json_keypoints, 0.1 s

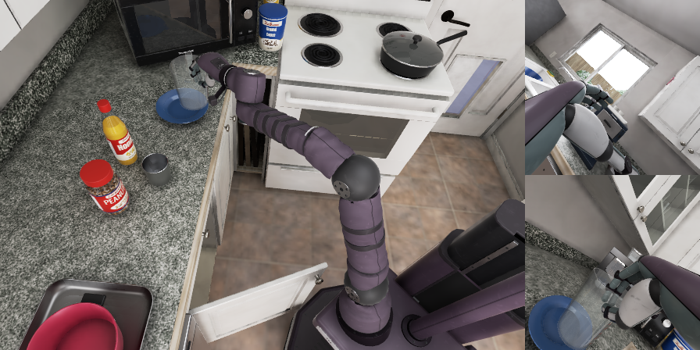R 70 -943 983, 0 -60 -80, 7 -80 60, 0, tips 15 34 139, 23 48 140, 6 49 141, -9 36 58, -23 36 52. L 535 54 1124, 22 -97 10, -92 -24 -30, 114, tips 15 24 137, 21 -109 141, 4 -109 141, -13 -110 136, -28 -111 118. Camera 484 -218 1632, -42 -41 -81, -76 65 6
{"right": {"points": [69.2, -871.0, 1078.3, 69.2, -935.5, 976.6, 70.5, -951.4, 988.6], "thumb": [14.9, 34.0, 138.8], "index": [23.2, 48.4, 140.0], "middle": [6.0, 48.8, 140.8], "ring": [-9.0, 36.0, 57.5], "little": [-22.7, 35.7, 51.8]}, "left": {"points": [508.7, 170.5, 1112.4, 473.4, 37.9, 1103.9, 597.3, 70.3, 1144.1], "thumb": [15.0, 24.4, 137.4], "index": [21.1, -109.3, 140.6], "middle": [4.0, -109.3, 140.5], "ring": [-12.5, -110.0, 135.9], "little": [-28.0, -111.1, 118.1]}}

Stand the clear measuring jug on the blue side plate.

{"right": {"points": [87.9, -901.9, 1077.1, 87.2, -966.6, 975.5, 88.3, -982.5, 987.6], "thumb": [13.9, 49.0, 134.8], "index": [20.9, 38.7, 135.4], "middle": [5.3, 38.1, 134.1], "ring": [-9.0, 35.2, 58.1], "little": [-22.7, 35.7, 51.7]}, "left": {"points": [508.7, 170.5, 1112.3, 473.4, 37.9, 1104.0, 597.3, 70.3, 1144.1]}}
